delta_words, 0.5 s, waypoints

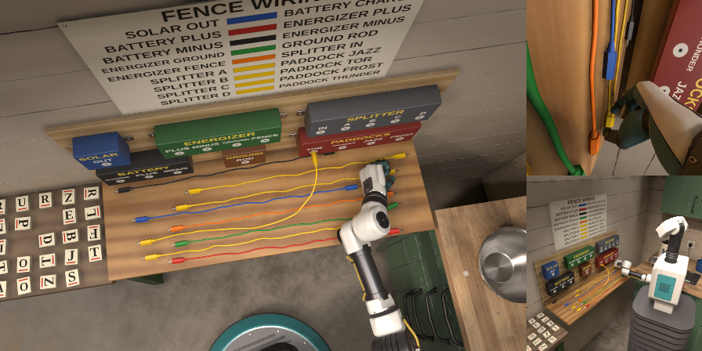R 344 1277 367, 71 56 42, -51 -1 86, 17, tips 15 25 124, 15 69 126, 6 44 74, -10 40 66, -21 39 60. Base. Camera 1293, 0 96 27, 100 0 0

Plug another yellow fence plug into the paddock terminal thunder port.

R down 10 close 5t500506500i499495500m500500500r500500500l499501499 B500500500
